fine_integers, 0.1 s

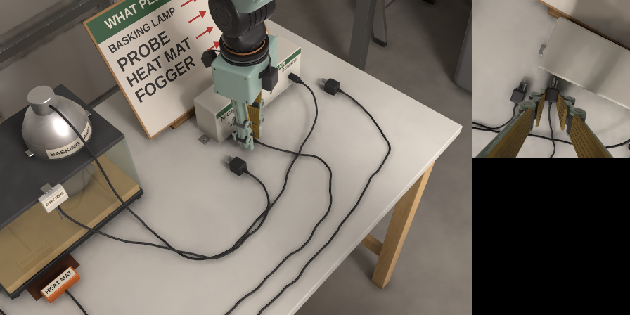R 848 -73 38, 0 0 -100, 29 -96 0, 26. Camera 299 456 943, 46 -41 -79, -71 -70 -6
84771,-7323,3780,31043,4652,-9,2582

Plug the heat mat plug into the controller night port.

84800,-7227,4780,31303,2339,-12,1311
